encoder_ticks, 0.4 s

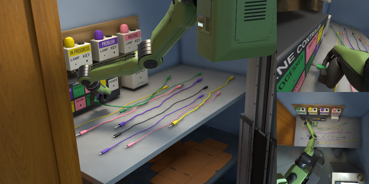R joints 18 39 50 -85 137, 371 -632 858, 20 -26 -95, -86 -52 -4, 2, tips 18 34 106, 19 57 108, 6 45 63, -10 43 56. Torso joints 831. Base. Camera 480 805 1455, -19 -91 -36, -97 22 -6
2249,2496,2618,1078,3611,2,18,34,106,19,57,108,6,45,63,-10,43,56,831,0,0,2048

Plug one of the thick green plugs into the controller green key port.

2292,2497,2549,1117,3592,0,22,58,89,24,35,91,6,45,63,-10,43,56,831,0,0,2048
